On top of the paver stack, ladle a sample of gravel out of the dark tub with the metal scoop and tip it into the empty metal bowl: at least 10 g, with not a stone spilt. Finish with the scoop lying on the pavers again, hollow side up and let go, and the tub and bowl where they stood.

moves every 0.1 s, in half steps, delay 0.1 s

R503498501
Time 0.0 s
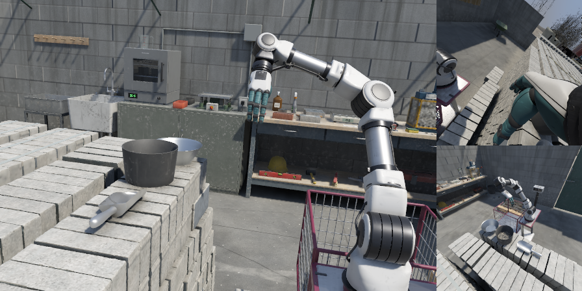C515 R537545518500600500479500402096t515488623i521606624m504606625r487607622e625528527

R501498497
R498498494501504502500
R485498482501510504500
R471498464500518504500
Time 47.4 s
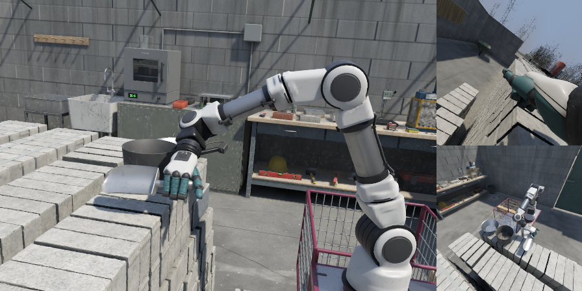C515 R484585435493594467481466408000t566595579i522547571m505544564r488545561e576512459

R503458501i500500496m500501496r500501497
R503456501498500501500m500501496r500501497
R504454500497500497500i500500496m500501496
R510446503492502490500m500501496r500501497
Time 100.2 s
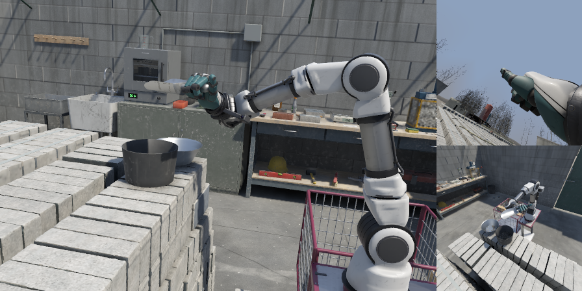C515 R483525459446524419478403486000t570593580i522541562m506539553r488541547e593507466

R504458593459510460500
R498462601459510460500
R492466608461510459500
R485472615461510459500
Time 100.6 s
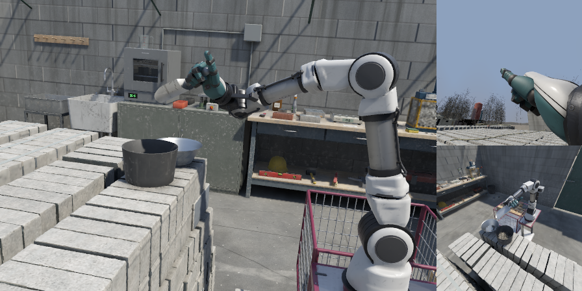C515 R483517478447515416451414515000t570593580i522541562m506539553r488541547e596506468

R480482619459510460500
R474488628458510458500
R470500623461510459500
R465510614462508463500
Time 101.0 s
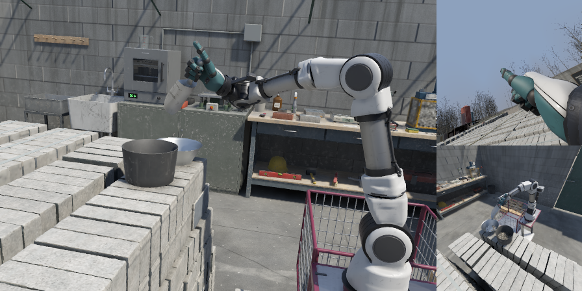C515 R478513502445507416431440540000t570593580i522541562m506539553r488541547e590508473

R455524601463506465500
R448538587464504469500e444528543
R444548577465502471500
R447552574466502472500
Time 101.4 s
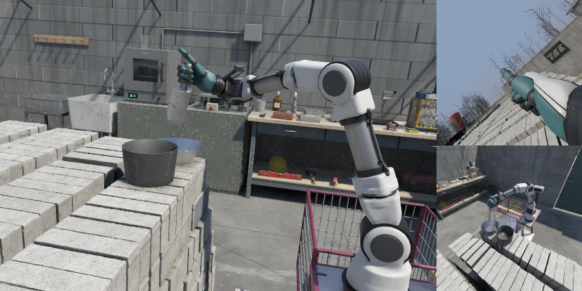C515 R467521524444497418421474555000t570593580i522541562m506539553r488541547e578514481

R453554561469500475500
R463552549476500482500
R475550535484500487500
R487542522490502491500
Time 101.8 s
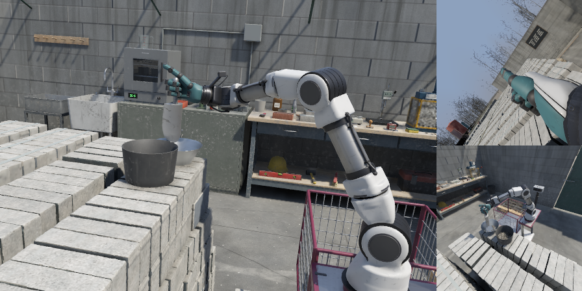C515 R458532534443491418418495558000t570593580i522541562m506539553r488541547e569521488

R493538516493502494500
R494536513496502495500
R497530510
R500522506499500498500
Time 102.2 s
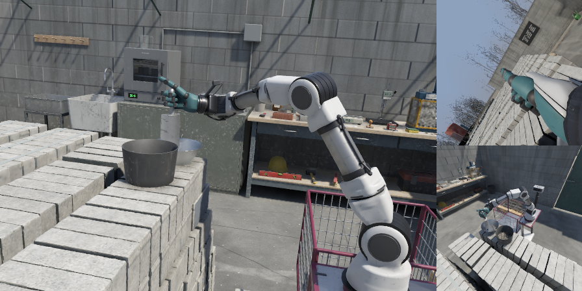C515 R456539537442490419419500559000t570593580i522541562m506539553r488541547e566523490

R501514504
R503510501
R503506501
hold
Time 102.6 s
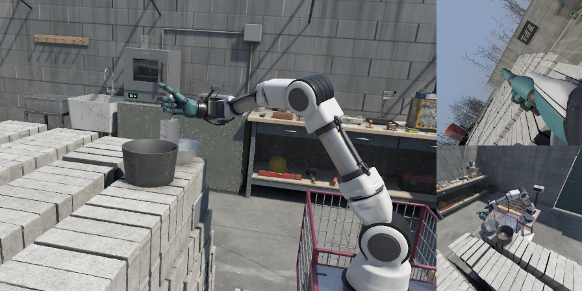C515 R456543537442490419419501558000t570593580i522541562m506539553r488541547e565524491

hold
hold
hold
hold
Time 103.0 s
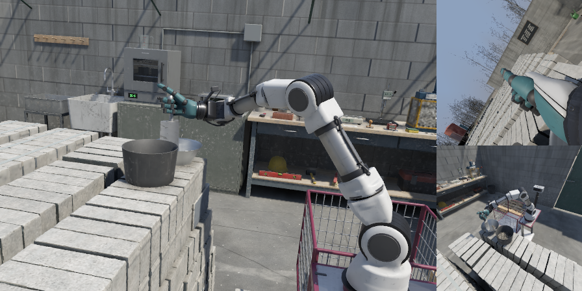C515 R456543537442490419419501558000t570593580i522541562m506539553r488541547e565524491

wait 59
R503498503
R502498506497500499500
R502498510497500497500
R501500519493500494500
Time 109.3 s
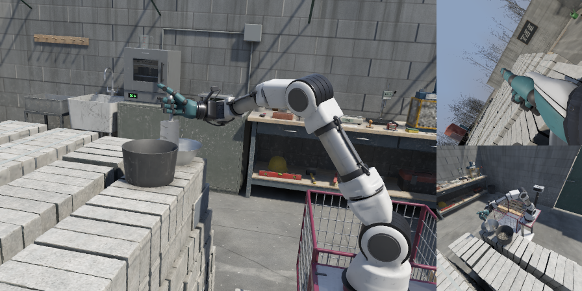C515 R455543538442490419419503558000t570593580i522541562m506539553r488541547e565524491

R499500526488500492500
R498502529487500490500
R496504527487500488500
R491506527485500489500
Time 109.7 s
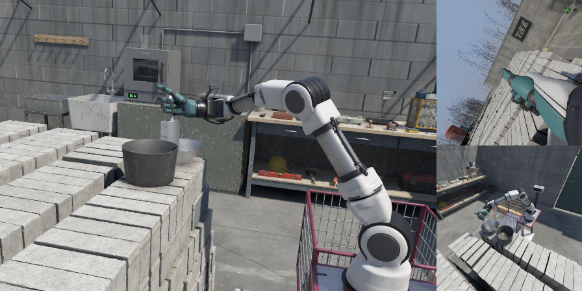C515 R454543542441487420419512558000t570593580i522541562m506539554r488541547e563526494

R484508525482500488500
R478510521482502486500
R477514518481502484500
R476516516479502485500
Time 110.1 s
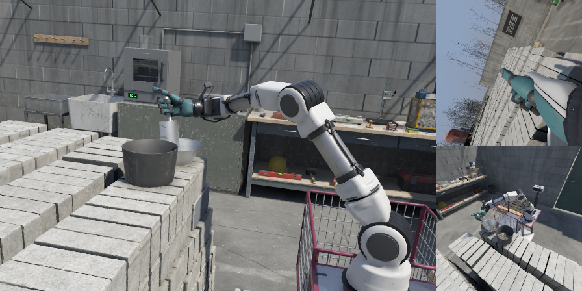C515 R449545547439484422422528555000t570593580i522541562m506539553r488541547e560529497

R476518516479500485500
R479520517480500486500
R483522517480502486500
R487522516478502487500
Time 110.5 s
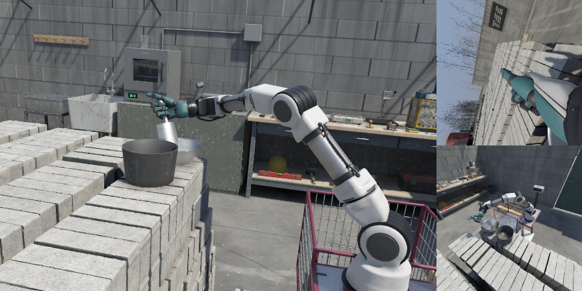C515 R445548550438482424425542551000t570593580i522541562m506539553r488540546e557534500

R488522518477502485500
R489520517478502487500
R491516516480502488500
R491508514480502488500
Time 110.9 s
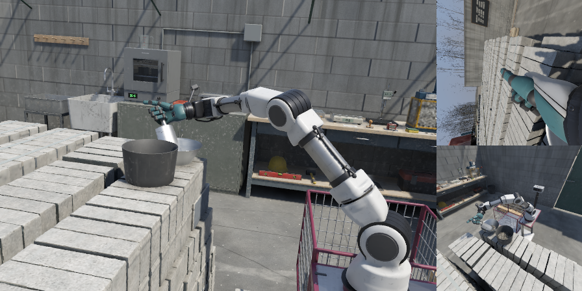C515 R442552553435478427431557544000t570593580i522541562m506539553r488541547e554537502

R491502514480502488500
R491498514480500488500
R489500517479500485500
R486506520476500482500
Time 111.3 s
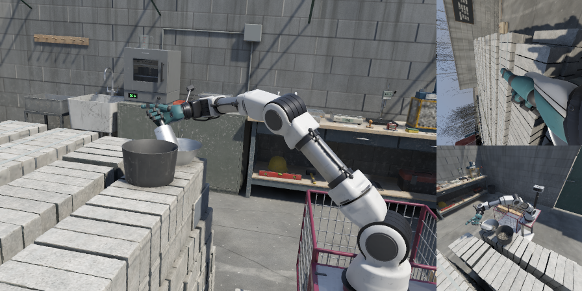C515 R440553556433475431437569536000t570593580i522541562m506539553r488541547e552541506

R485506523474500478500
R490498519481500484500
R498484507
R515456490510500509500
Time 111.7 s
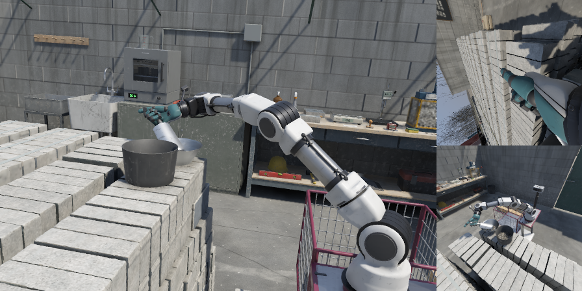C515 R437554560430473434445580526000t570593580i522541562m506539553r488541547e550547510

R528432472528500521500
R539418457540500532500
R543422449542500535500
R550428446543500535500
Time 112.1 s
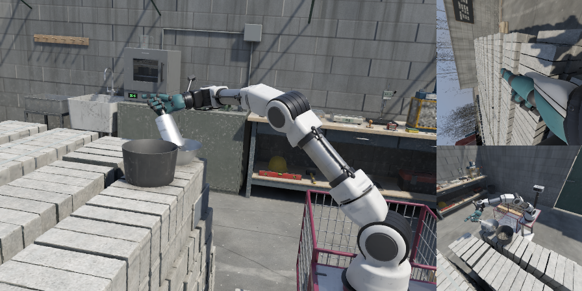C515 R444540552435476428431559543000t570593580i522541562m506539553r488541547e557534501

R551434444543500535500
R554438440543500535500
R555442438542500535500
R556448435542500535500e547456450
